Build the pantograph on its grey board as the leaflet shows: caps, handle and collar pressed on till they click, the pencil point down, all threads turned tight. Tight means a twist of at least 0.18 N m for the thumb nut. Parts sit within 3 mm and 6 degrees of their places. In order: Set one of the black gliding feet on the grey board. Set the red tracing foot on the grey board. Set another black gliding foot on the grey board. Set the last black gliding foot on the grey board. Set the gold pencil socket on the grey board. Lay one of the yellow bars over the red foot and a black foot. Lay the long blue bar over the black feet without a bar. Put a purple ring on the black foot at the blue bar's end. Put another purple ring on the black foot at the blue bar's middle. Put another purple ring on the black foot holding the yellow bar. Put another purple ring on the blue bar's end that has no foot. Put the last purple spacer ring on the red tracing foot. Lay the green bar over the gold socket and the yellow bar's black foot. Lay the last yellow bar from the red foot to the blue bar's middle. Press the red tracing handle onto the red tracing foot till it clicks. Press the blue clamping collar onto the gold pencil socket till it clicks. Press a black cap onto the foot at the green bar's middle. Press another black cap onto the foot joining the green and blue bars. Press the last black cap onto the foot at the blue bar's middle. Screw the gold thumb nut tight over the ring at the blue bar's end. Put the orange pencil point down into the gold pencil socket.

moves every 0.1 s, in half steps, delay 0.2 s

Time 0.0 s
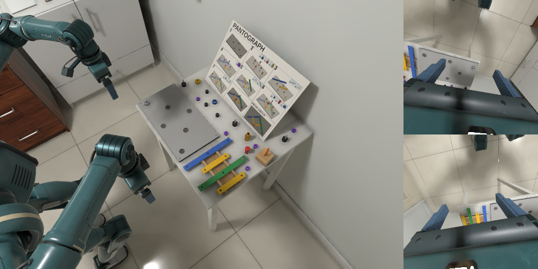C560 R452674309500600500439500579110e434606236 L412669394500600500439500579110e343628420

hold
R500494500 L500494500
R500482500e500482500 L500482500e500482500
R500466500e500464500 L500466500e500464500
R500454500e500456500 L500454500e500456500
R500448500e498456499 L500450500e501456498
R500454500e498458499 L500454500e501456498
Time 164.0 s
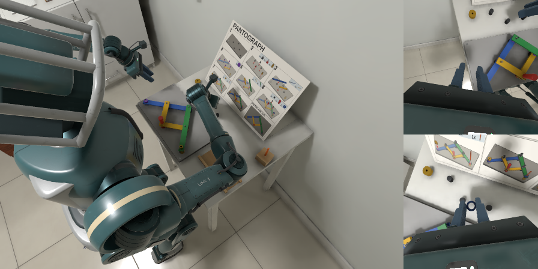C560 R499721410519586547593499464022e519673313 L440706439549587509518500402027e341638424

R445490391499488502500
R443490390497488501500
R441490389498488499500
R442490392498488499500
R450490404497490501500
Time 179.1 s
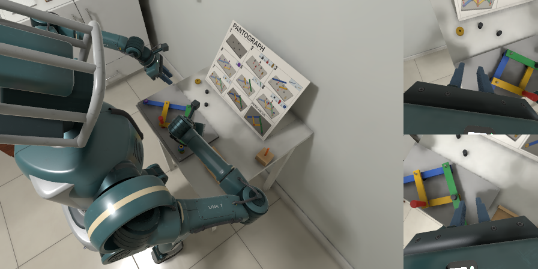C560 R490712373513586550597500476025e531673283 L466712439549587500502499400030e371639443

R589498399498512499500e505450363 L611520500501518498500
R584498397500512500500e489446360 L595516502501516498500
R577496394500512500500 L565514500500512500500
R572494389498512499500 L539506501501506498500
R565492384497510501500 L519502502501502498500
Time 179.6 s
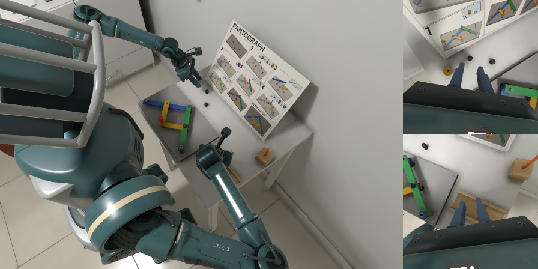C560 R514711345518586548594500466025e530659244 L495718439549587492485499401030e400641447

R562490383500510500500 L506502501
R560492382500512500500 L502502501
R558492381500512500500
R555492389499510502500
R551492398497510501500
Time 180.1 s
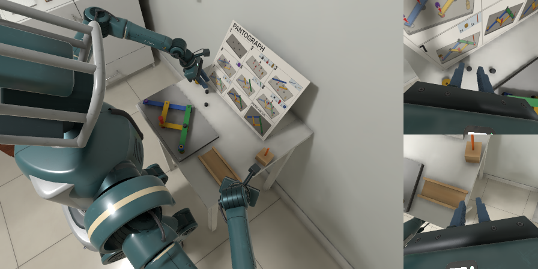C560 R532708313522586546590500456025e510638214 L499719439550586491483500401030e402642446

R537494425498508499500
R522498455e470484485
R510500476500502500500
R507498490500502500500
R502500496
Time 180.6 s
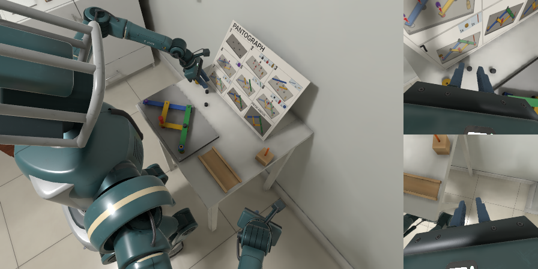C560 R542707292525586544587500451025e497628207 L499719439550586491483500401030e402642446

hold
hold
L503528497500502500500
L506554496
L505554498
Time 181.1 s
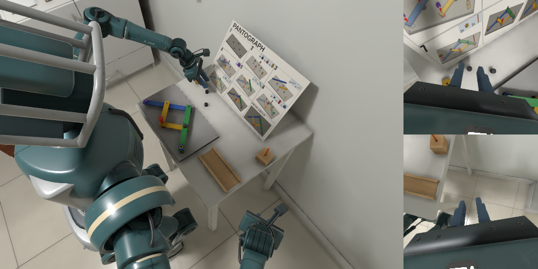C560 R542707291525586543587500450025e497628207 L499721439550586491483500401030e403643446

L505540498502500501500
L503524499
L501510498
L500502500
hold
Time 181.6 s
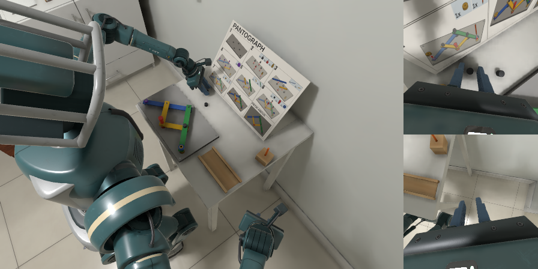C560 R542707291525587543587500450025e497628207 L501730438549587491483500402030e407647445

hold
L500500500500500500482
hold
hold
hold
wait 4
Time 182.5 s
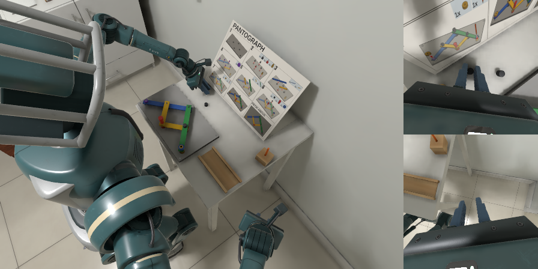C560 R542707291525586543587500450025e497628207 L501730438549587491483500402015e407647445

L496488498500500500496
L489466491
L466450472
L435450448e434468506
L419458435e425472502
R500500500 L419462435
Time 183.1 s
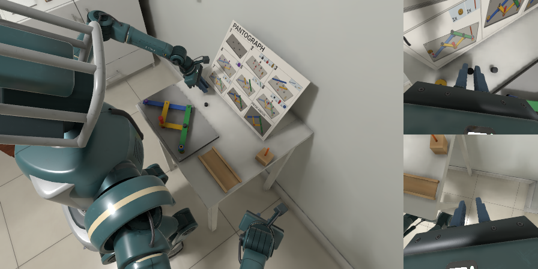C560 R542707291525586543587500450025e497628207 L495723434549587492483501402015e398642447

L438470447
L462480466
L481492483
L492498494498500499500
L494500498
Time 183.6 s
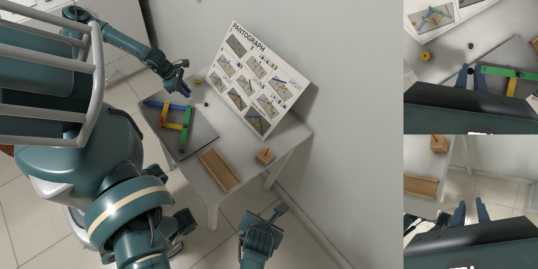C560 R542707291525586543587500450025e497628207 L478714420549587491483500402015e384639446

hold
hold
hold
L504502491500500500490
L507502479
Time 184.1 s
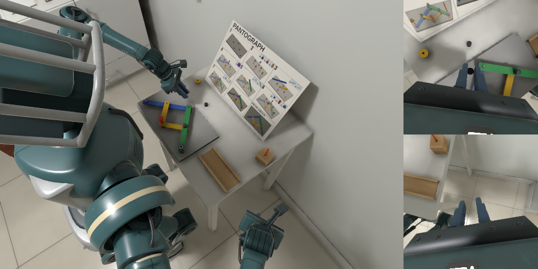C560 R542707291525586543587500450025e497628207 L477714420550586491483500402015e383639446

L511504470
L512504466
L512506468
L509506475
L505506485
